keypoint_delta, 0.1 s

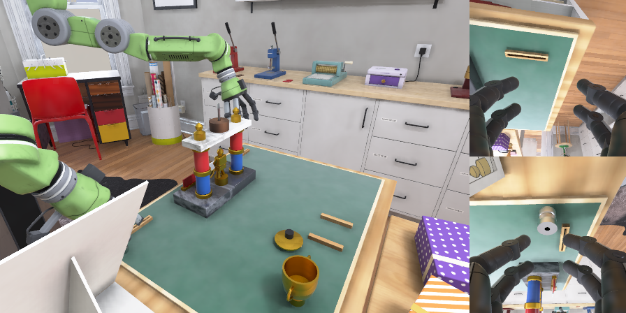R -225 354 424, 29 85 44, -83 0 55, 37, tips 18 -27 146, 18 26 146, -18 26 146, -18 -26 146. L 35 311 886, 38 90 -20, 46 0 89, 68, tips 18 42 146, 18 -42 146, -18 -42 147, -18 42 146. Base. Camera 424, 0 45 90, 100 1 0

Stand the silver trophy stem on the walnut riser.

R500511501503501497496501502t500500500i500501500m500501500r500498500 L500500500t500500500i500500500r500500500 B500500500
